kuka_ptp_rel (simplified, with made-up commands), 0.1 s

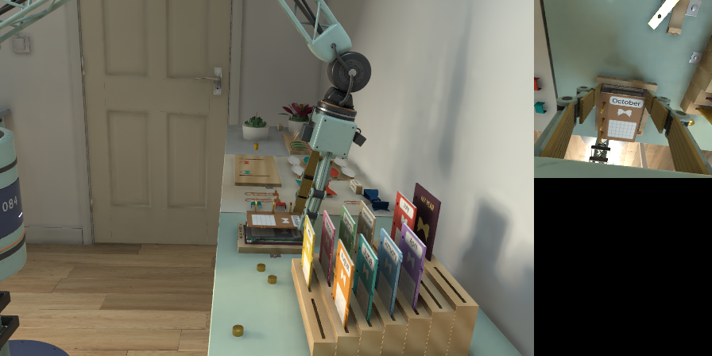R joints 4 53 86 -2 52 -5, 846 -66 68, -21 -1 -98, 3 -100 0, 90. Torso joints 149. Base. Camera 701 -1068 466, 5 95 -30, 100 -3 6

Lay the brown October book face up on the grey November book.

PTP_REL {A1 0.00, A2 0.45, A3 -0.02, A4 -0.01, A5 -0.42, A6 0.02}
GRIP(79.7)
